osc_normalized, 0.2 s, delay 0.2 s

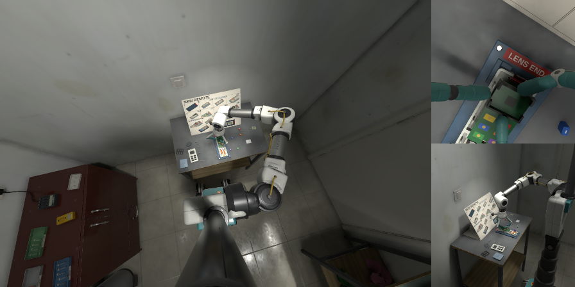R 479 -93 16, 0 0 -100, 11 -99 0, 36, tips 0 -22 166, 23 11 167, -23 11 167. Base. Camera 48 -14 1073, 36 -5 -93, -14 -99 0

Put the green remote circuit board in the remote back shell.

[0.002, 0.000, -0.015, 0.000, 0.000, 0.000, 0.76, 0.000, 0.000, 0.000, 0.000, 0.000, 0.000, 0.000, 0.000, 0.000, 0.000, 0.000, 0.000]
